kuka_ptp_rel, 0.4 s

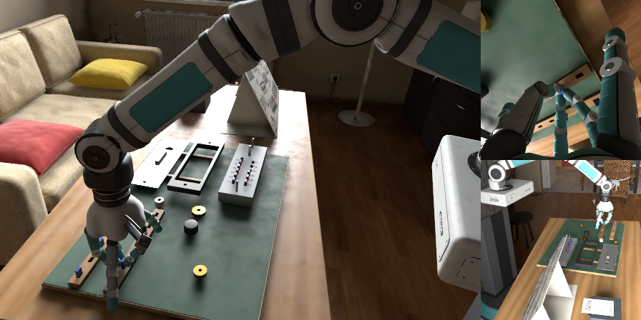R joints -22 60 70 0 50 11, 674 248 42, 0 0 -100, 98 18 0, 3, tips 0 -9 147, 99 -32 141, 7 8 147, -6 8 147, -96 -31 142. Torso joints 738. Base. Camera 300 638 591, 30 -79 -53, -92 -38 5

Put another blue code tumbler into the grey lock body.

PTP_REL {A1 0.06, A2 -3.03, A3 1.06, A4 0.00, A5 1.95, A6 -0.05}
GRIP(0.0)
SET_index({index_x -2.2, index_y 1.0, index_z 1.9})
SET_little({little_x 3.0, little_y 1.2, little_z 1.4})
